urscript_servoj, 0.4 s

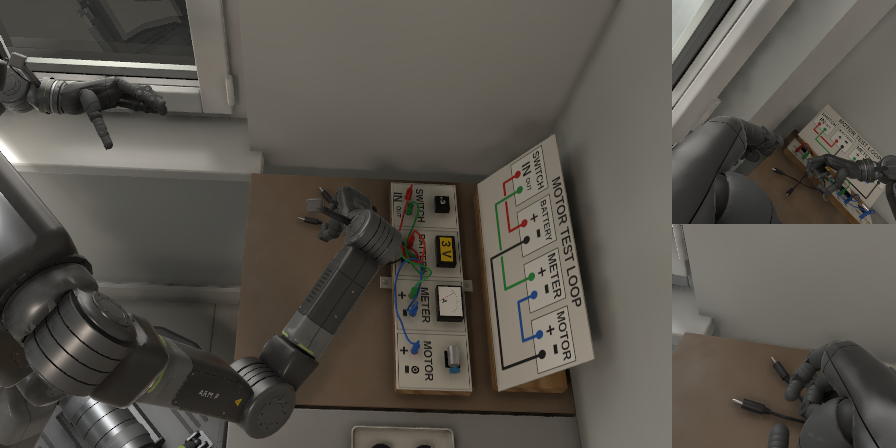R joints 27 21 -11 90 59 -81 -8, 489 -148 56, -23 37 -90, 85 53 1, 12, tips 18 28 106, 17 66 108, 7 43 74, -10 40 66, -22 40 59. L joints -30 36 12 131 106 -36 15, 309 166 190, 8 -99 -15, -100 -7 -6, 96, tips 15 12 123, 21 -106 124, 4 -106 125, -13 -107 122, -28 -104 102. Torso joints 320. Base. Camera -4 -612 1202, 38 34 -86, 73 -68 6
servoj([0.4711, 0.3681, -0.2007, 1.5693, 1.0274, -1.4106, -0.1411]) # right
rq_move(223) # right
set_thumb([0.018, 0.028, 0.106]) # right
set_index([0.017, 0.066, 0.108]) # right
set_middle([0.007, 0.043, 0.074]) # right
set_ring([-0.010, 0.040, 0.066]) # right
set_little([-0.022, 0.040, 0.059]) # right
servoj([-0.5195, 0.6348, 0.2143, 2.2918, 1.8583, -0.6251, 0.2572]) # left
rq_move(0) # left
set_thumb([0.015, 0.012, 0.123]) # left
set_index([0.021, -0.106, 0.124]) # left
set_middle([0.004, -0.106, 0.125]) # left
set_ring([-0.013, -0.107, 0.122]) # left
set_little([-0.028, -0.104, 0.102]) # left
set_torso([0.320])
set_base([0.000, 0.000, 0.0000])

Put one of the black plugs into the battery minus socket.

servoj([0.5027, 0.3434, -0.1890, 1.4366, 1.1402, -1.4402, -0.2218]) # right
set_middle([0.007, 0.043, 0.073]) # right
set_ring([-0.010, 0.040, 0.065]) # right
set_little([-0.021, 0.040, 0.059]) # right
set_base([0.000, 0.000, 0.0001])
